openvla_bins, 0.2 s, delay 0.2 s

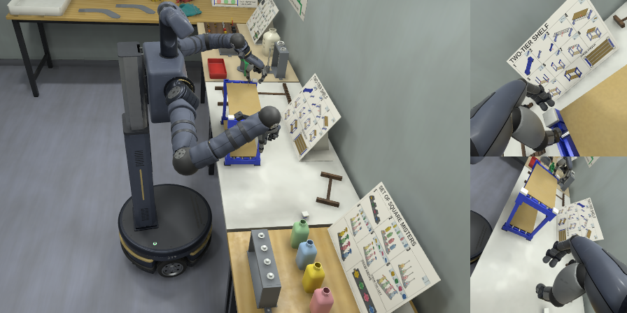R 100 -42 1459, -7 77 63, 18 -62 77, 37, tips 15 20 124, 24 72 125, 6 73 125, -10 40 66, -21 39 60. L 101 -388 1985, -8 77 64, -100 -4 -7, 38, tips 15 -19 124, 24 -72 125, 6 -73 125, -10 -41 60, -22 -40 55. Base. Camera 1222, 8 -77 -63

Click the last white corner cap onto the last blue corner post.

140 139 134 126 137 134 99 128 128 128 128 128 128 128 128 128 128 128 128 128 128 128 129 115 118 128 128 128 99 128 128 128 128 128 128 128 128 128 128 128 130 128 129 129 128 128 128
